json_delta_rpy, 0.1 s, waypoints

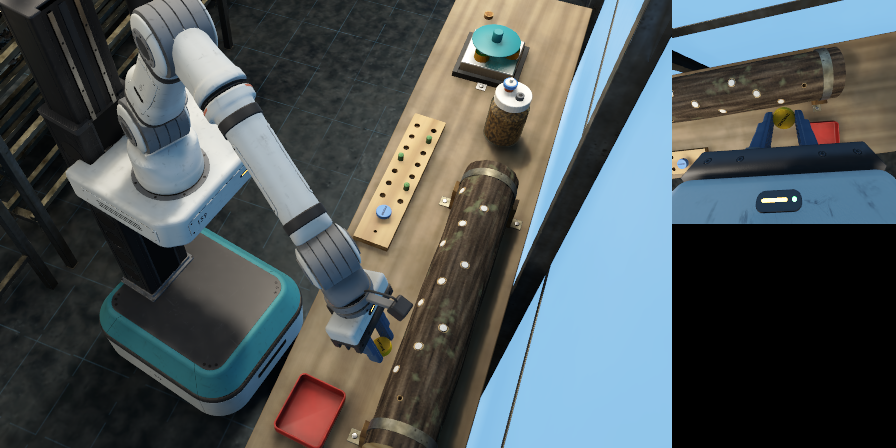R 668 -169 199, 38 7 -92, 11 -99 -3, 30. Base. Camera 839 -567 1161, -30 47 -83, 84 54 0

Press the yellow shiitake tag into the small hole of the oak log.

{"arm": {"position": {"x": 34.1, "y": -37.1, "z": -9.3}, "rotation": {"roll": -0.9, "pitch": -2.6, "yaw": 4.9}, "grip": 0.00}, "base": {"forward": 0.2, "left": 0.0, "turn_left": 0.0}}
